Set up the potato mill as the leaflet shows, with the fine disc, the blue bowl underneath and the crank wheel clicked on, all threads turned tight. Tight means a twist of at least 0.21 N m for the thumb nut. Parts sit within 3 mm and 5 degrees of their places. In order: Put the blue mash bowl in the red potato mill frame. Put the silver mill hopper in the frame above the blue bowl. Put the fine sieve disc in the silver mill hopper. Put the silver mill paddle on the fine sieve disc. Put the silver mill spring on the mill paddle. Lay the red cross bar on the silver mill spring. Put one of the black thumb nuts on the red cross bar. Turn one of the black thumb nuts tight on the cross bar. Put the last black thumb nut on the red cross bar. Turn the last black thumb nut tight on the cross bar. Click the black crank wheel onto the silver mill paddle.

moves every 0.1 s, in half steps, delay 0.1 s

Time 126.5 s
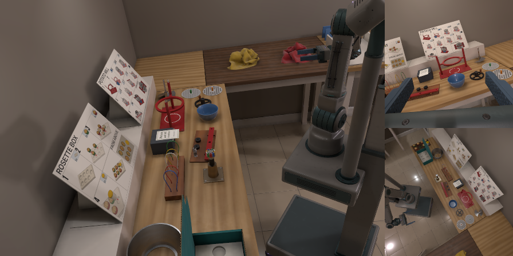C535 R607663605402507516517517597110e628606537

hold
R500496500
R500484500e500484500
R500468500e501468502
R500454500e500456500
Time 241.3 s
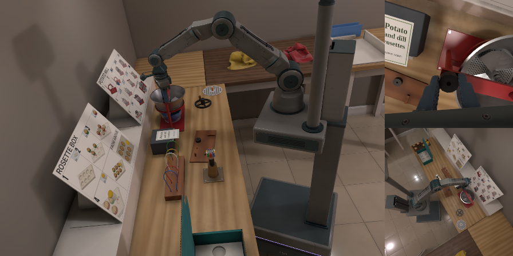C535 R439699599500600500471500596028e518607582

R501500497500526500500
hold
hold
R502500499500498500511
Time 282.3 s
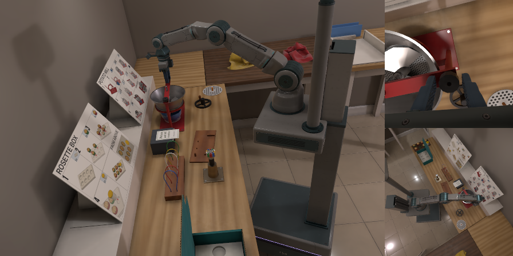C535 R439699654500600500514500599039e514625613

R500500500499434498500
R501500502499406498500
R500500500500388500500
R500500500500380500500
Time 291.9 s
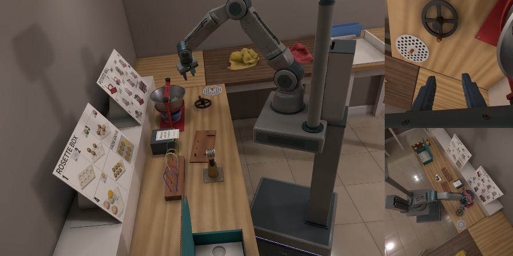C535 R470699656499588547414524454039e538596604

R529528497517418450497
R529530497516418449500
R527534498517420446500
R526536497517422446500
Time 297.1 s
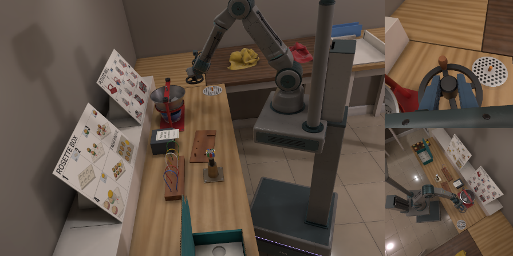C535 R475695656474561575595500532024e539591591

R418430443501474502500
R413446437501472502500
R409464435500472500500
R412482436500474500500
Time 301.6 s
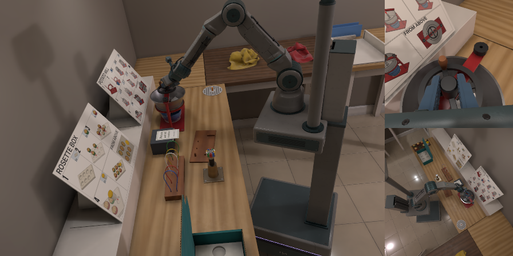C535 R437692629450561562578500563024e530597586

R502522499
R502516499496500498500
R502508499
R502502499499500498500
R502496499500500500500
R502492499
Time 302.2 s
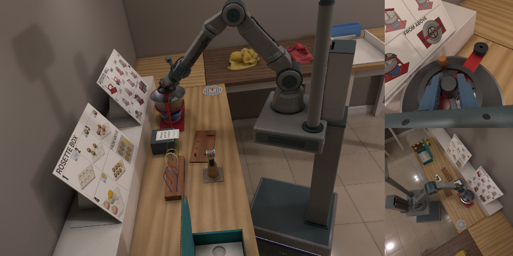C535 R437692629450561562578500563024e530596586

R501492502500500500500
hold
hold
R502494499
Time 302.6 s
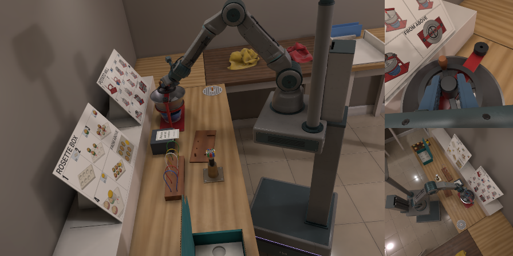C535 R437692629450561561577500563024e530596586

R502496499
R502498499503500501500
R502500499503500501513
hold
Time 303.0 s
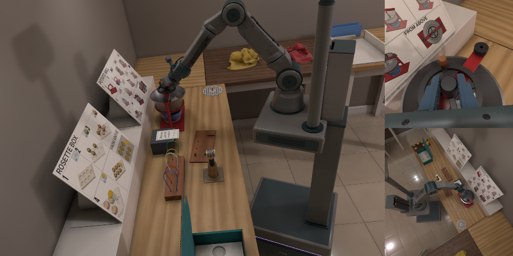C535 R437692629450560562577500563024e530596585

hold
hold
hold
R503498498
R506492494
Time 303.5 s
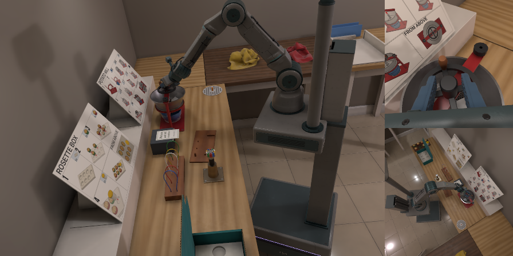C535 R437691629450560562578500563037e530596585

R513482486
R519474477
R526460469
R528446465
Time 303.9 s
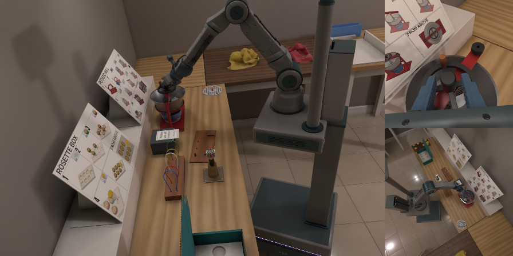C535 R440687625450560562577500563037e533594584

R528432465
R524426470
R521428476
R515436482
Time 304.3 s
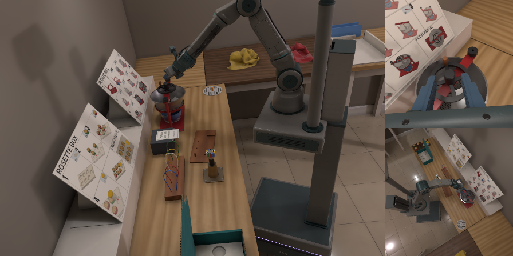C535 R446673618449560562577500563037e544587580

R509452488
R505470493
R503486498
hold
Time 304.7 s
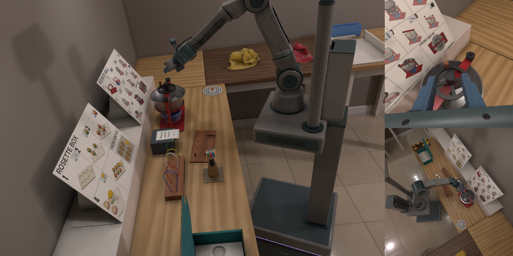C535 R448665616450560562577500563037e551583579

hold
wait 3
R498500501
hold
hold
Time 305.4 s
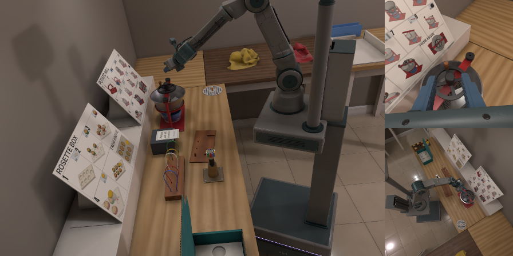C535 R448664616450560562577500563037e552583579

hold
hold
hold
hold
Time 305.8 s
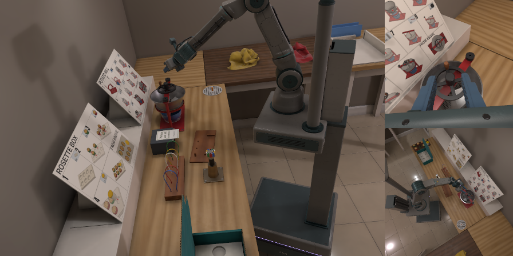C535 R448664616450560562577500563037e552583579

hold
hold
hold
hold
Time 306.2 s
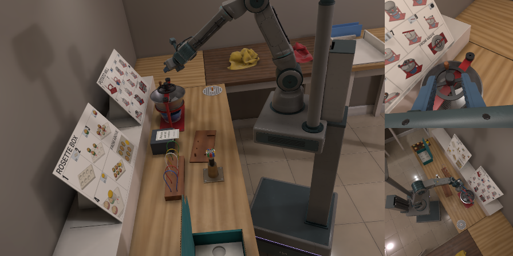C535 R448664616450560562577500563037e552583579

done
